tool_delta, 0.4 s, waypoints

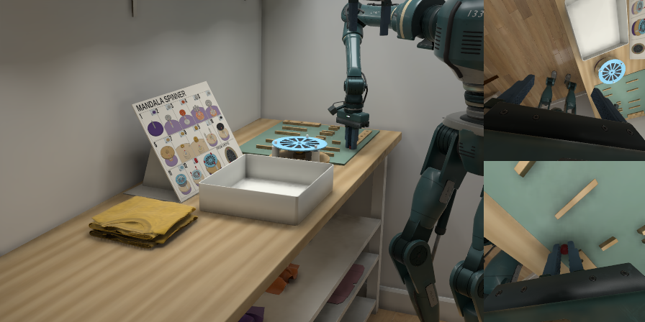R 381 645 2432, -1 100 2, -64 -2 77, 15. L 327 190 1892, 0 100 0, -52 0 86, 110. Base. Camera 668, 0 28 96, 100 0 0

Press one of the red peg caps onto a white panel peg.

R530486452500500500485 B500500500
